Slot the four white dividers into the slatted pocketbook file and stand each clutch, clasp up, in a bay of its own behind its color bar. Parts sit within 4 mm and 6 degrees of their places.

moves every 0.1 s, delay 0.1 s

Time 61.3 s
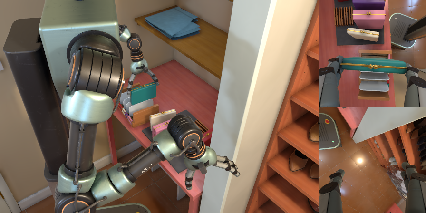C541 R540693395540591507591460511126t500425646i512574647m488574647e448668361 L479740567516597481413505452126t500578643i512426646m488426646e413628572

L472507548503500502500
L471507546503499501500
L474506541503499501500
L479505530
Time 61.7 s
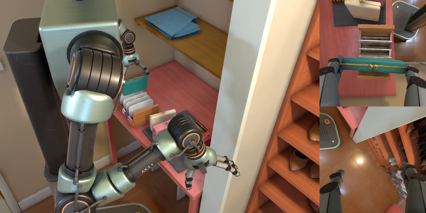C541 R540693395540591507591460511126t500425646i512574647m488574647e448668361 L467743587513598484413504451126t500579643i512426646m488426646e414624575

L487503519t500474507i500528506
L493502509
L498502502
hold
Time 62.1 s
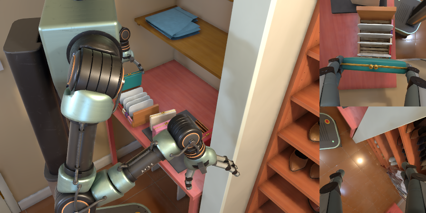C541 R539693395540591507591460511126t500425646i512574647m488574647e448668361 L460745597513598486413504451126t500579643i512427647m488426647e414626574

hold
Li500526506m500523506
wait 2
Lt500475508i500525506m500522506
hold
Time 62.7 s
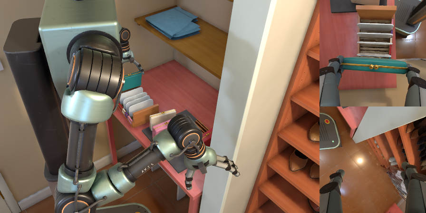C541 R540693395540591507591460511126t500425646i512574647m488574647e448668361 L461746597513598486413504451126t500580643i512427647m488427647e414627573

hold
L499498498
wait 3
L501499500501499500500
L502500500501498499500
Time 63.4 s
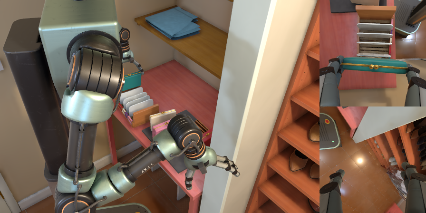C541 R539693395540591507591460511126t500425646i512574647m488574647e448668361 L460746596513598486413504451126t500580643i512427647m488427647e414626573

L501502499
L500504499
L501503497
L501501496
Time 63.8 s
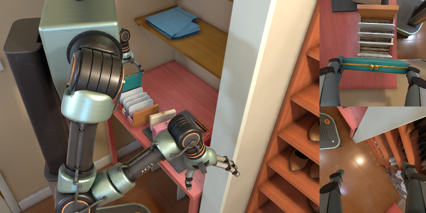C541 R540693395540591507591460511126t500425646i512574647m488574647e448668361 L461747597514598487414505450126t500580643i512427647m488427647e414628572

L500501498499500499500
L499504502497500499500i500526506m500521506
L496509506494500497500
L495514507492500496500
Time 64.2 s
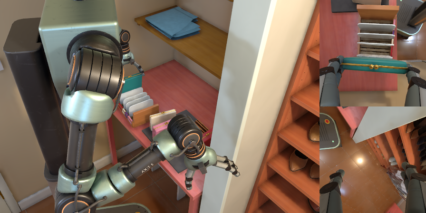C541 R540693395540591507591460511126t500425646i512574647m488574647e448668361 L461749597515598485414505449126t500580643i512427647m488427647e414631571

L496521507493500496500
L498526504495500497500
L499526501497500498500
L499521499
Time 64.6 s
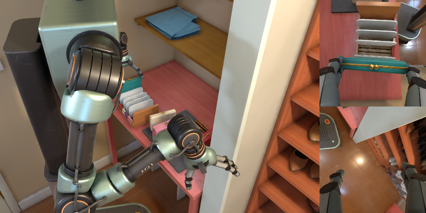C541 R539693395540591507591459511126t500425646i512574647m488574647e448668361 L460757599520595476414505449126t500580643i512427647m488427647e421645565

L499514499t500474508i500527506
L499507499
hold
hold
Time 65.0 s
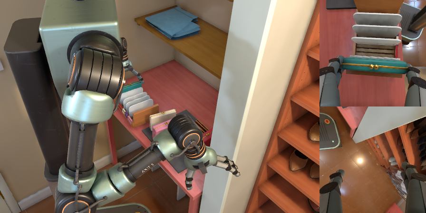C541 R540693395540591507591460511126t500425646i512574647m488574647e448668361 L460764599521594475414505449126t500580643i512427647m488427647e429652562

L499499499
hold
Lt500481507i500521506m500516505
Lt500494503i500507502m500505502
L499500500t500501500i500499500m500499500
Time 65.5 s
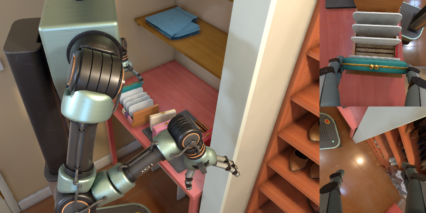C541 R540693395540591507591460511126t500425646i512574647m488574647e448668361 L460764599521595475414505449126t500580642i512427647m488427647e429652561

Lt500501500i500498499m500498499
Lt500502499i500497499m500497498
L500499499t500502498i500496498m500497498
L500498499t500507495i500490494m500490494
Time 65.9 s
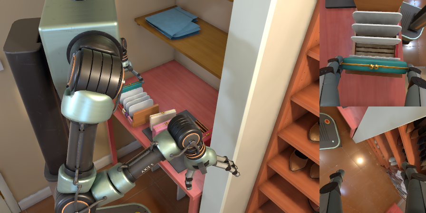C541 R540693395540591507591460511126t500425646i512574647m488574647e448668361 L459765599521595475414505449126t500583641i512424646m488424645e430652561

L500492499t500504497i500492495m500493495
L501486498t500501499m500495497
L507486491t500498501
L517489482
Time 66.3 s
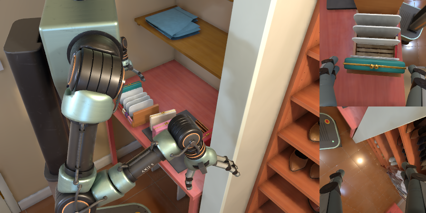C541 R540693395540591507591460511126t500425646i512574647m488574647e448668361 L460762599521595475414505449126t500587638i512416641m488416641e426650562

L527492470500499500500t500499501
L535493462
L538494455500498500500
L539495453
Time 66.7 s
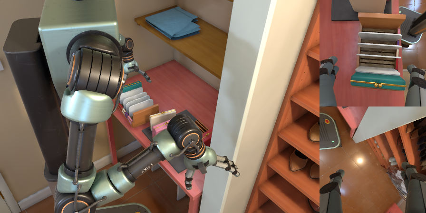C541 R539693395540591507591459511126t500425646i512574647m488574647e448668361 L470759589520595475415505448126t500586639i512415640m488415640e420647562

L537497453500498500500
L538498453500497500500
L538499453500497500500
L539499454500498500500
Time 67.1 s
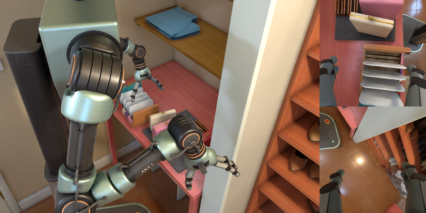C541 R540693395540591507591460511126t500425646i512574647m488574647e448668361 L487758570521595476416505446126t500586639i512415640m488415640e419652557

L540500455500498500500
L541500457500497500500
L543500458500497500500
L544499461500498500500
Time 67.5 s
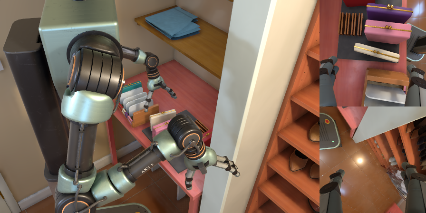C541 R540693395540591507591460511126t500425646i512574647m488574647e448668361 L504758552522595477418505442126t500586639i512415640m488415640e426663545

L545499462500498500500
L546499463500497500500
L546500463
L546500462500498500500
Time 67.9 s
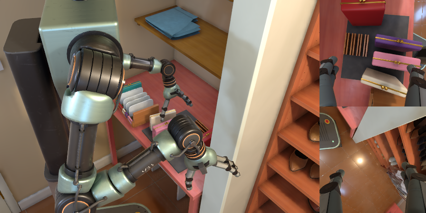C541 R540693395540591507591460511126t500425646i512574647m488574647e448668361 L524758537523595478421505439126t500586639i512415640m488415640e440672531

L543500462500498500500
L543500460
L540500460501498500500
L535500463
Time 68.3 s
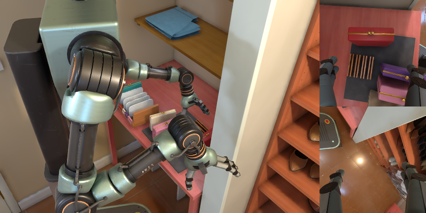C541 R540693395540591507591460511126t500425646i512574647m488574647e448668361 L543758521523595478422504438126t500586639i512415640m488415640e458674518

L526500471
L517500481
L508501491
L502502497
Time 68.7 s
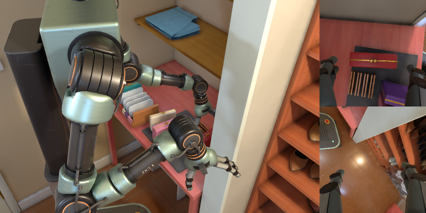C541 R540693395540591507591460511126t500425646i512574647m488574647e448668361 L556759509523595479423505437126t500586639i512415640m488415640e470672510

hold
hold
hold
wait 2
L499500501
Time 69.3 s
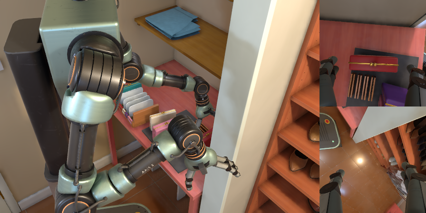C541 R540693395540591507591460511126t500425646i512574647m488574647e448668361 L557759508523595479423505437126t500586639i512415640m488415640e471672509

hold
hold
L499499501
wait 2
L498504500
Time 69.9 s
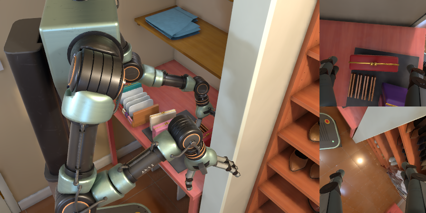C541 R540693395540591507591460511126t500425646i512574647m488574647e448668361 L557760509523595479423505437126t500586639i512415640m488415640e471672510

L498509500500499499500
L498514500
L499517500
L499515501
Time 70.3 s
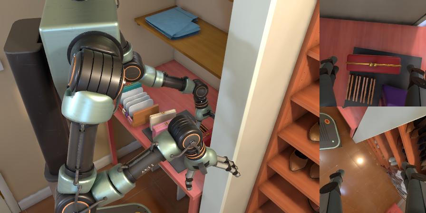C541 R540693395540591507591460511126t500425646i512574647m488574647e448668361 L556764509524595480423505436126t500586639i512415640m488415640e472672510

L500510501
L499506500
L499503500t500496503i500505503m500506503
L499501500t500488506i500513506m500513506
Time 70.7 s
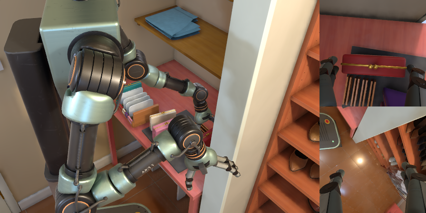C541 R540693395540591507591460511126t500425646i512574647m488574647e448668361 L556769509524595480423505436126t500585639i512415640m488415641e476670511

L499501500t500487506m500513506
Lt500489504i500511504m500510504
Lt500499501i500499500m500501501
Lt500489504i500507502m500509503
Lt500477507i500516505m500518506
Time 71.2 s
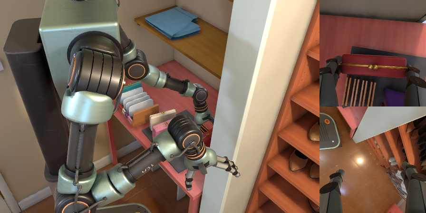C541 R540693395540591507591460511126t500425646i512574647m488574647e448668361 L557769509524595480423506436126t500578643i512423644m488422644e477670511

Lt500474507i500519506m500520506
Lt500470508i500524508m500525508
Lm500526508
L499499501
L498494501
L496486503499500501500
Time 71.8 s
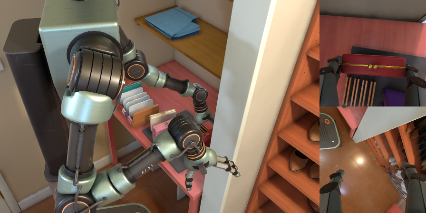C541 R540693395540591507591460511126t500425646i512574647m488574647e448668361 L556769509524595480423506436126t500576644i512424646m488423645e476670510

L491471507
L485460511500501500500
L478456516
L473456521501501500500
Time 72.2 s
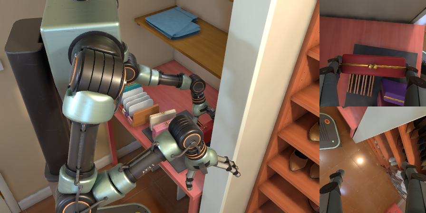C541 R540693395540591507591460511126t500425646i512574647m488574647e448668361 L552757512523595479423505437126t500576644i512424646m488423645e466673511

L469461526501502501500
L466468529
L462475532500502501500
L459481534501502501500
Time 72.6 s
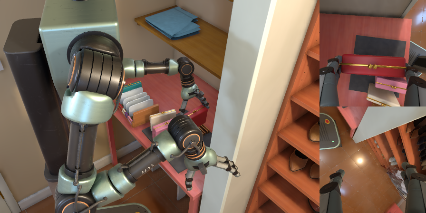C541 R540693395540591507591460511126t500425646i512574647m488574647e448668361 L538742523522595480422505438126t500576644i512424646m488423645e450675518

L458486535501502501500
L457490536501503501500
L457494537
L457496537501502501500
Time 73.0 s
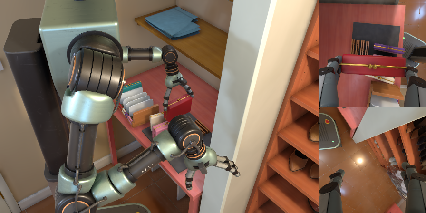C541 R540693395540591507591460511126t500425646i512574647m488574647e448668361 L520737537520596481419505441126t500576644i512424646m488423645e433669535

L458497536501502501500
L457498538501503501500
L458499538501503501500
L459499537501502501500
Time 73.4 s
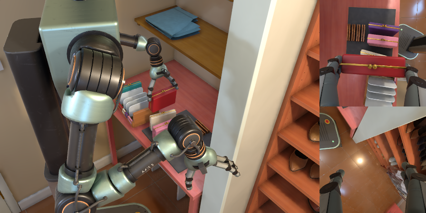C541 R540693395540591507591460511126t500425646i512574647m488574647e448668361 L502737552518597481417504444126t500576644i512424646m488423645e419654555

L460498538501502501500
L460498540502503501500
L462499540502503501500
L461501540501503501500
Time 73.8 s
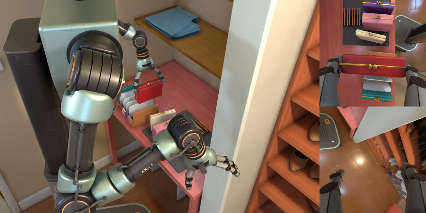C541 R540693395540591507591459511126t500425646i512574647m488574647e448668361 L485736567516597482415504447126t500576644i512424646m488423645e415631571

L462504539501502501500
L463508538501502501500
L470509530501502501500
L477509521
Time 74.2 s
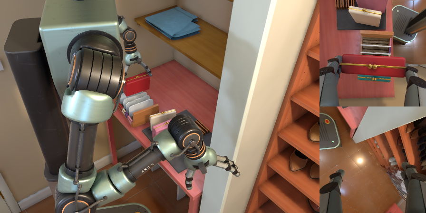C541 R540693395540591507591460511126t500425646i512574647m488574647e448668361 L469739584514598483414504450126t500576644i512424646m488423645e418617578

L487511511i500523506m500526507
L495513504501500500500
L499511499
L500506498
